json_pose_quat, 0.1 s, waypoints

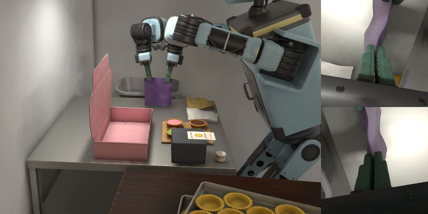R 518 -117 136, -19 0 -98, 2 100 0, 3. L 436 -111 136, 19 0 -98, -2 -100 0, 4. Base. Camera 460 1450 580, 0 -94 -35, -100 -1 3
{"right": {"position": [0.518, -0.117, 0.136], "rotation": [0.095, -0.008, -0.995, 0.000], "gripper": 0.003}, "left": {"position": [0.436, -0.111, 0.136], "rotation": [0.001, -0.995, 0.009, -0.096], "gripper": 0.004}, "base": [0.000, 0.000, 0.000]}

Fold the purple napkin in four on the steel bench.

{"right": {"position": [0.518, -0.117, 0.134], "rotation": [0.096, -0.007, -0.995, 0.001], "gripper": 0.005}, "left": {"position": [0.435, -0.112, 0.135], "gripper": 0.005}}
